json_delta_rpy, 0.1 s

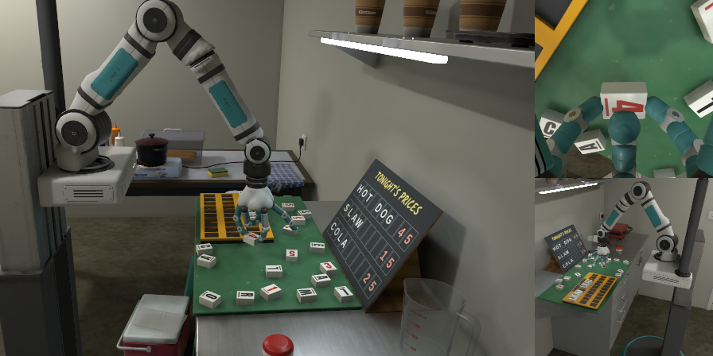R 523 -82 80, 0 0 -100, -22 -98 0, 96, tips 0 -119 127, 111 -36 129, 17 22 147, 13 -17 93, -26 -9 147. Base. Camera 365 -1251 653, 15 93 -32, 99 -14 5

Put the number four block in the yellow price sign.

{"arm": {"position": {"x": 3.0, "y": 26.7, "z": -0.1}, "rotation": {"roll": -0.1, "pitch": 0.1, "yaw": 9.0}, "grip": 0.51}}
